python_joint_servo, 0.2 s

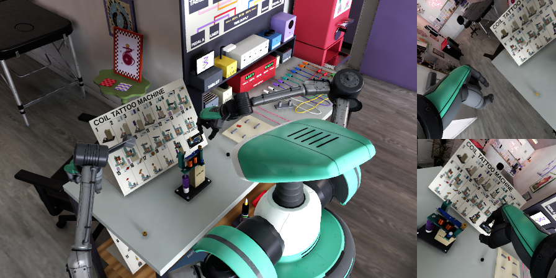R joints -28 116 45 130 70 -56 64, 479 -194 1098, 17 1 -99, 98 11 17, 13, tips 15 27 125, 15 67 126, 6 43 74, -10 40 66, -21 39 60. L joints 85 63 -42 112 78 -98 31, 473 260 1198, 0 1 -100, -98 18 0, 10, tips 15 -30 124, 15 -66 126, 7 -44 74, -10 -40 66, -21 -39 60. Torso joints 274. Base. Camera -223 566 1950, 51 -56 -65, -74 -67 0
right.servo_j([-0.495, 2.028, 0.785, 2.261, 1.229, -0.973, 1.117])
right.gripper.move(0.013)
right.move_thumb(0.015, 0.027, 0.125)
right.move_index(0.015, 0.067, 0.126)
right.move_middle(0.006, 0.043, 0.074)
right.move_ring(-0.010, 0.040, 0.066)
right.move_little(-0.021, 0.039, 0.060)
left.servo_j([1.488, 1.101, -0.734, 1.951, 1.365, -1.702, 0.543])
left.gripper.move(0.010)
left.move_thumb(0.015, -0.030, 0.124)
left.move_index(0.015, -0.066, 0.126)
left.move_middle(0.007, -0.044, 0.074)
left.move_ring(-0.010, -0.040, 0.066)
left.move_little(-0.021, -0.039, 0.060)
torso.move(0.274)
base.move(0.000, 0.000, 0.000)

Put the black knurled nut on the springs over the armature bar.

right.servo_j([-0.465, 1.853, 0.699, 2.212, 1.301, -0.942, 0.811])
right.move_ring(-0.010, 0.040, 0.065)
left.servo_j([1.488, 1.101, -0.734, 1.951, 1.364, -1.703, 0.542])
left.gripper.move(0.011)
left.move_index(0.016, -0.066, 0.126)
left.move_middle(0.007, -0.044, 0.073)
